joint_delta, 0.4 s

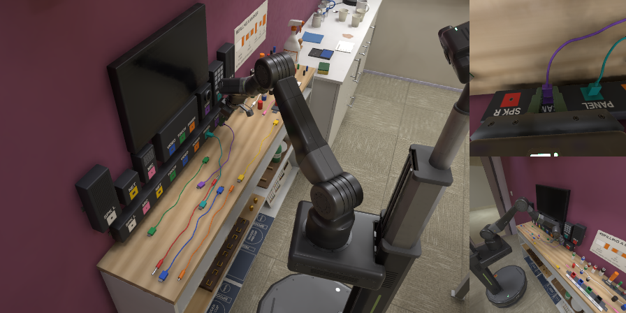R joints 44 60 58 20 42 -46, 569 -496 66, 42 -7 -91, 17 98 0, 19. Torso joints 523. Base. Camera 163 834 1113, 19 -72 -67, -97 -25 0

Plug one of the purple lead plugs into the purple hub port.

R489520459489514522481 B499500499
